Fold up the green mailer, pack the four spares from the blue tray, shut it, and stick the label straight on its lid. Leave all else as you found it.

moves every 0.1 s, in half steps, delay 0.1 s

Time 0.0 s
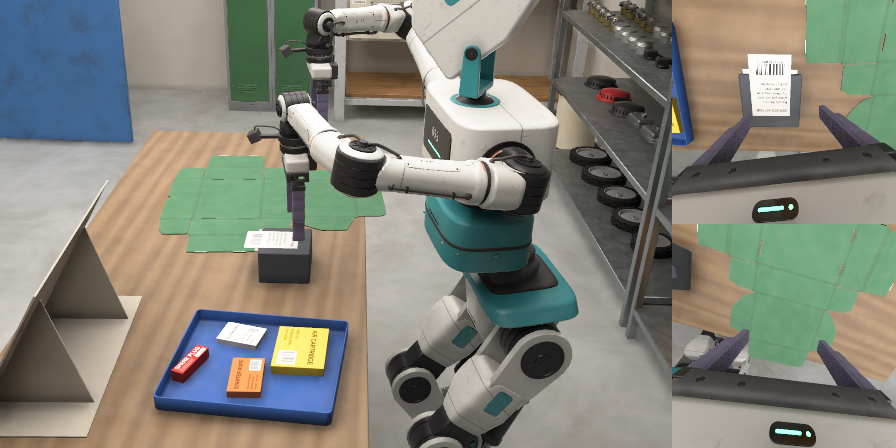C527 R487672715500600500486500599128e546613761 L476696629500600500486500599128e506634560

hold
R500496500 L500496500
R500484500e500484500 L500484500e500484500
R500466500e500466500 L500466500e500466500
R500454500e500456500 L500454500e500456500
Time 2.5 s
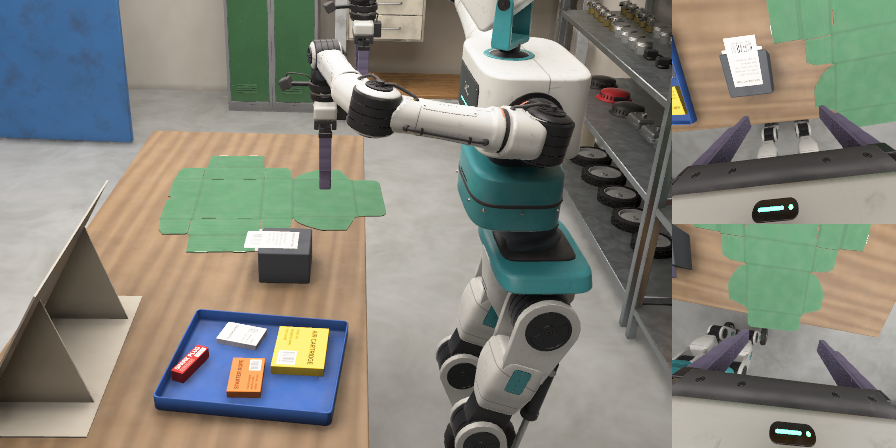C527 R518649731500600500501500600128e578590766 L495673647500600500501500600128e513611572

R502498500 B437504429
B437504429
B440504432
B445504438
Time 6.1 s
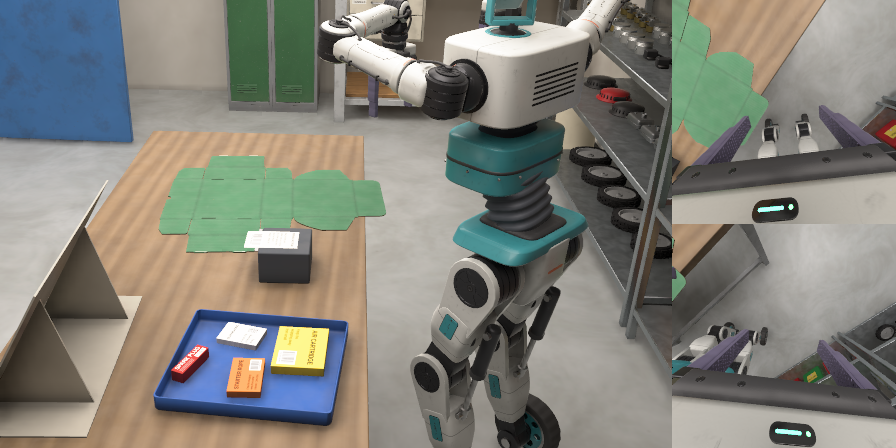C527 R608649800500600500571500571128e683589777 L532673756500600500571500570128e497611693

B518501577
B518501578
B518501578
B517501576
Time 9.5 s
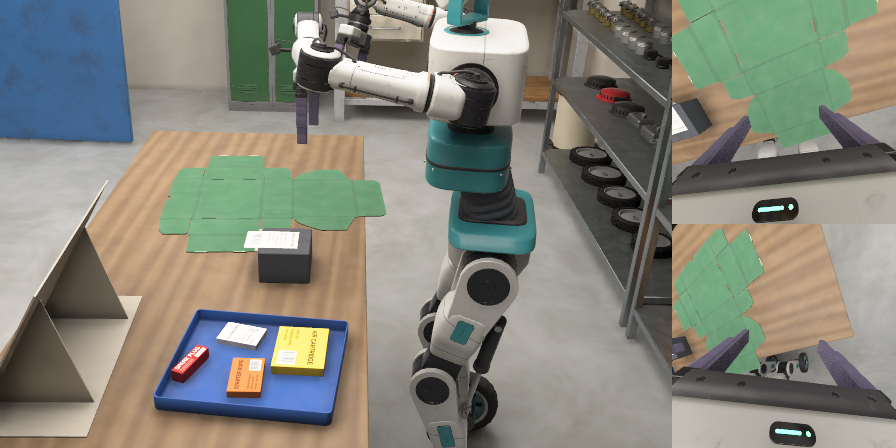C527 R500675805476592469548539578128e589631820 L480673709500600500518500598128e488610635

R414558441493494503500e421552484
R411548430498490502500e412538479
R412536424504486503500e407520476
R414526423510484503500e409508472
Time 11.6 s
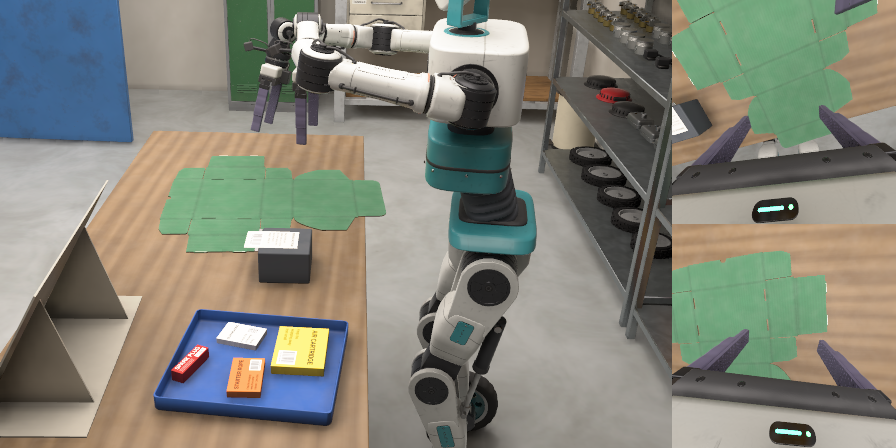C527 R446688762476596487518518597128e531634798 L479674709499600500518500598128e488611634

R497518479500500500460 L426532479508498511460
R496520475500500500460 L415536475508498513460
R494522471500500500460 L411538473508498515460
R495526469500500500460 L407540472510498516460
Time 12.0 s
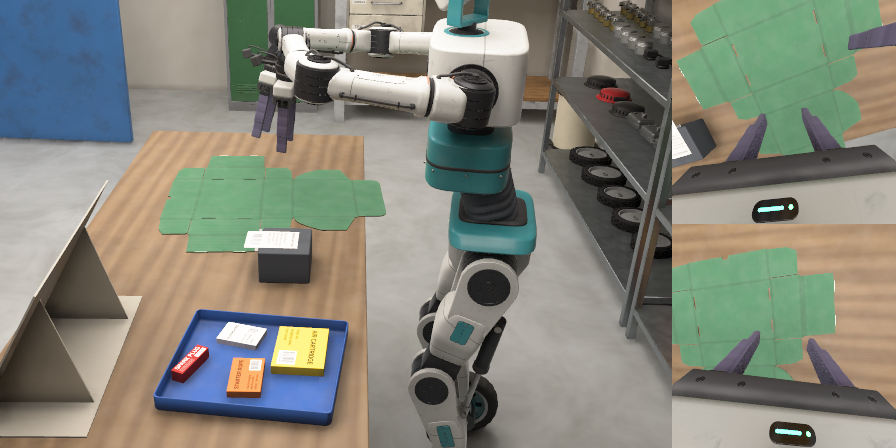C527 R445692758477596487518517597082e529636796 L463680704491599506517496598055e486615627

R495528467500498500460 L407540472510500516464
R495532467500500500460 L407538470510500516500
R493532467500500500479 L409538472510498516500
R494534471 L409538472510498516500
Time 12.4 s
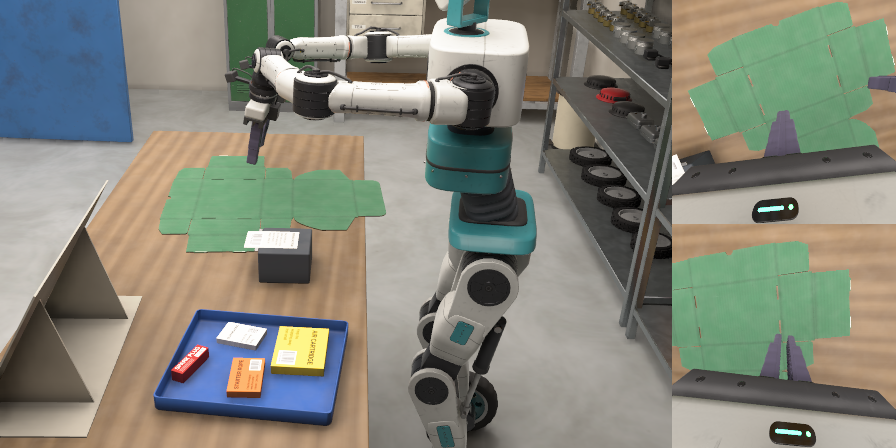C527 R444698750477596487517517597000e527638793 L443689698480597512517491598000e486621621

R496534475 L409538472510498516500
R497534481 L409540472510498516500
R498532484 L411540473508498515500
R499530490 L425548477508498513500
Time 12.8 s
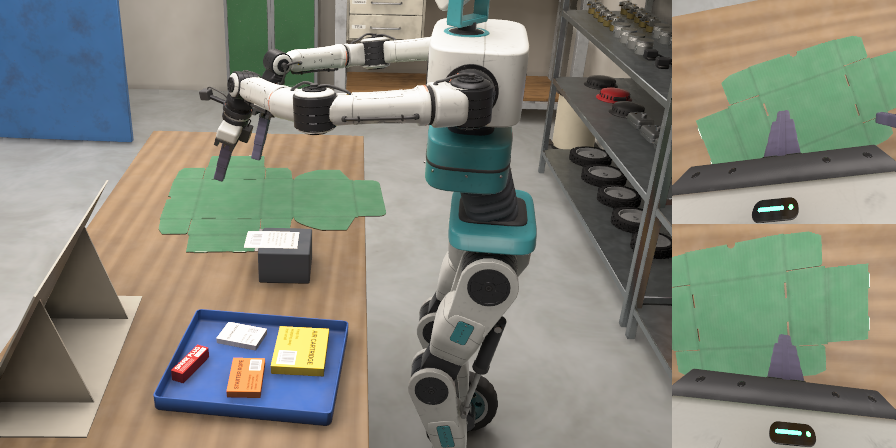C527 R443706745477596487517517597000e525642789 L423698692470593519517486598000e486628618

R499524494 L444554486507498509500
R498520498 L467552493503500507500
R498518498 L488540500
R500510498 L498522502
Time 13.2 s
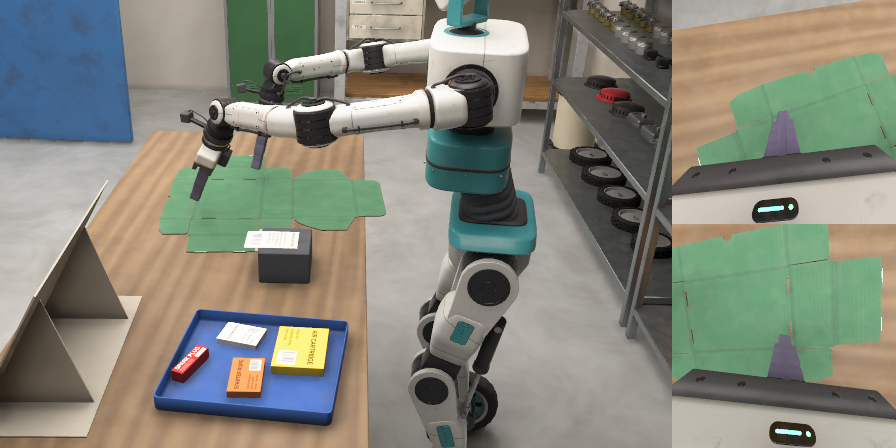C527 R443711743477596487517517597000e524644788 L410709688464590522517483597000e487635620

hold
L500500502
hold
R500502500 L500502500
R500512500 L500510500
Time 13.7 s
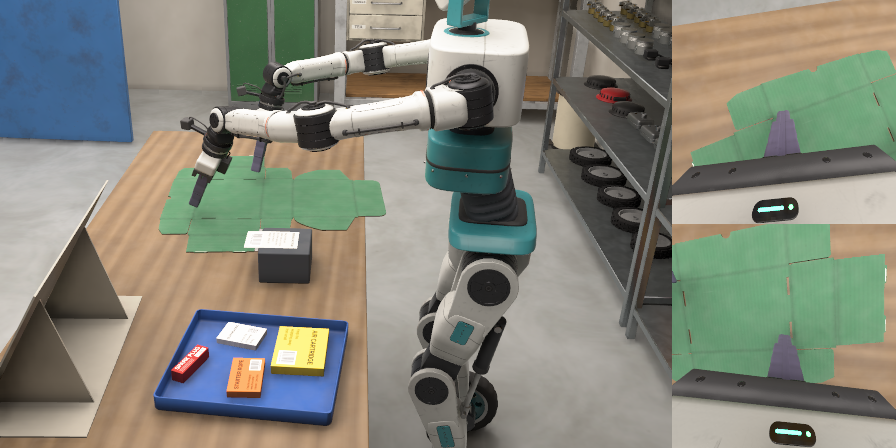C527 R443713743477596487517517597000e525645787 L409712688463590522518483597000e487637621

R500522500 L500522500
R500526500 L500528500
R500528500 L500528498
R500528500 L500526500
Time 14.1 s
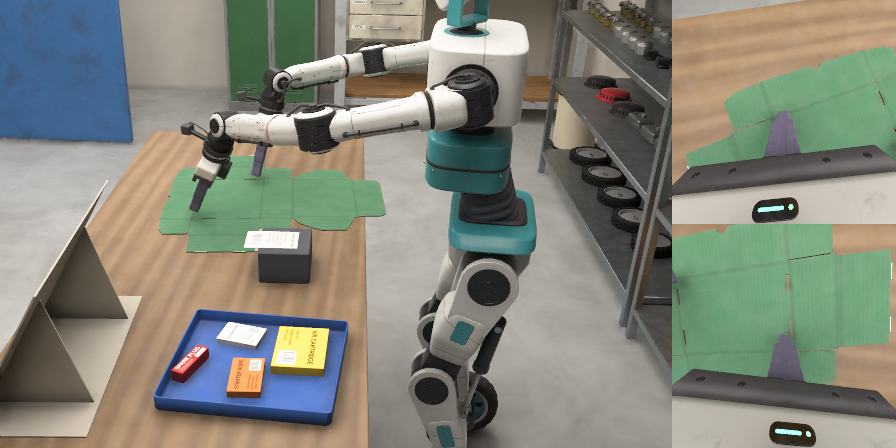C527 R443716743477596487517517597000e525646787 L409716688463590522518483597000e487639622

R500526500 L502524500
R499518506 L512518500
R498518514500500500500 L524518502
R494518525 L546518503
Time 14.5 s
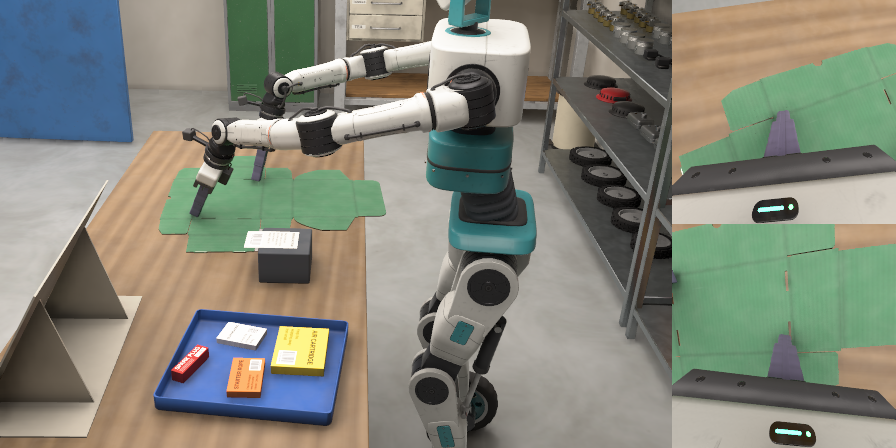C527 R443719743476596487517518597000e525648786 L410719687461589523518483597000e488640622

R493518535 L564518505501500496500
R490518541 L575518509
R488518539 L581518512
R486518536 L587518515
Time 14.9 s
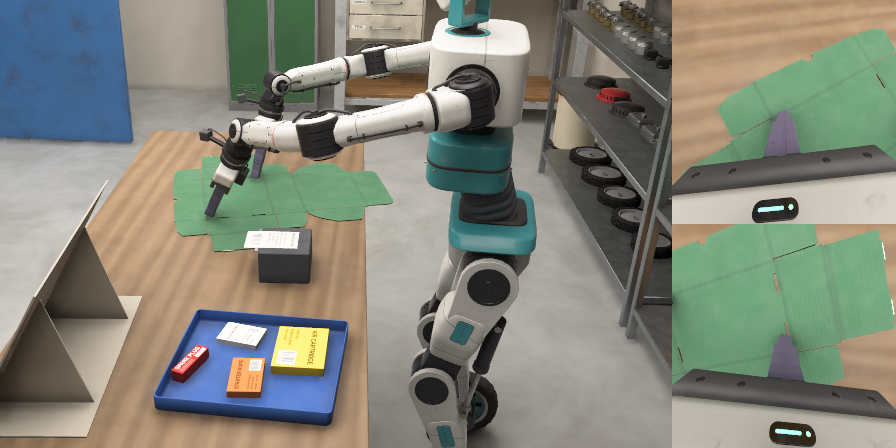C527 R441719749476596486517518597000e526647788 L421719688460589523517483597000e488639613

R487518532 L588518517
R486518526 L588518519
R485518522 L588518521
R484518516 L588518523
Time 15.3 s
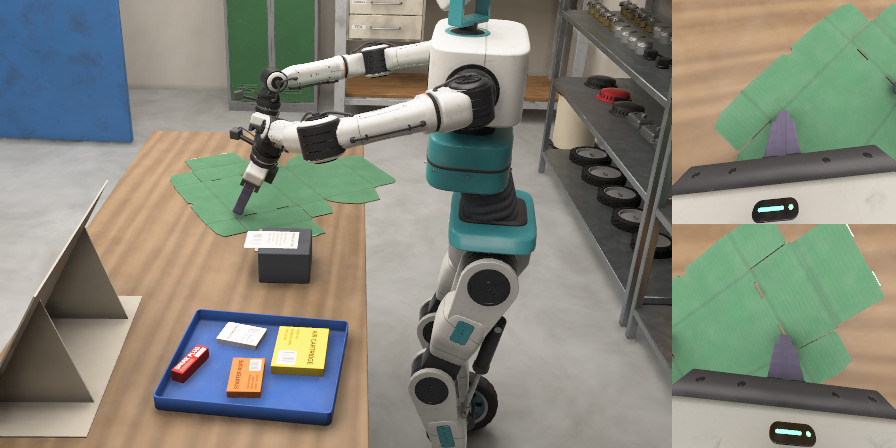C527 R439719756476596487517518597000e525647788 L438719691460589523517483597000e489638608

R484518512 L585518527
R485518508 L584518531
R483518504 L584518533
R484518498 L584518535
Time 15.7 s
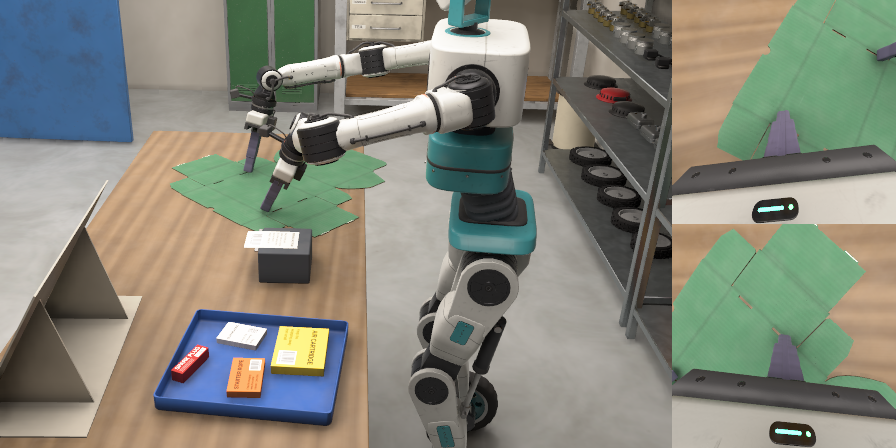C527 R435719758476596487517517597000e523646785 L455719697460589523517483597000e489640609

R487518492 L582518536e497510536
R490518488 L581518540
R490518486 L577518542
R492518483 L567518538
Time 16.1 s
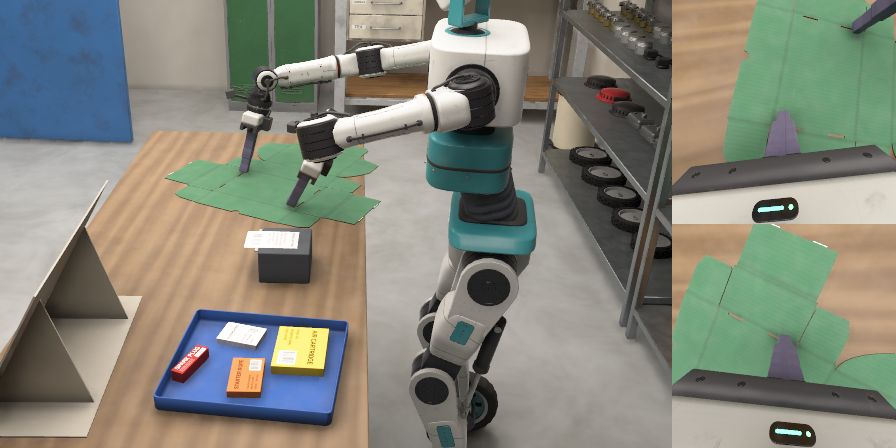C527 R433719757476596487517517597000e521646782 L471719705460589523517483597000e488641617

R496518483 L558518533
R498518488 L545518527
R499518490 L534518519
hold
